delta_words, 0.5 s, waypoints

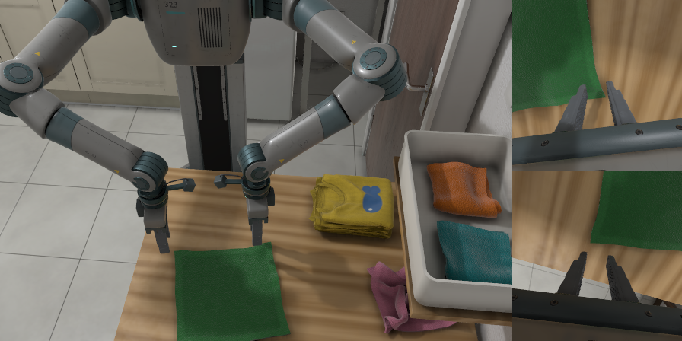R -245 1111 775, 0 100 -3, 9 -3 -100, 37. L -9 1121 805, 0 100 -5, -10 5 99, 36. Base. Camera 1184, -1 74 68, 100 1 0

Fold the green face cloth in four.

R right 35 down 20 away 8 tipaway 1 ccw 2 L right 26 down 12 away 3 tipaway 2 ccw 1 B500500500
